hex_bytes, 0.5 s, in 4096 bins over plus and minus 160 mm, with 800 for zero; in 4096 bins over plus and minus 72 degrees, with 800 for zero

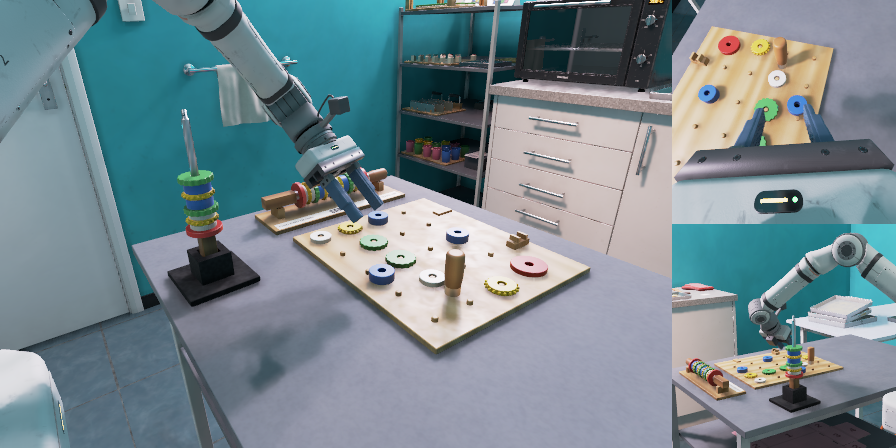R 38 273 655, 56 71 -42, -60 1 -80, 51. Base. Camera 389, -2 42 91, 100 4 0

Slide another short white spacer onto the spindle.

9A8754CA47DD80981489E800800800
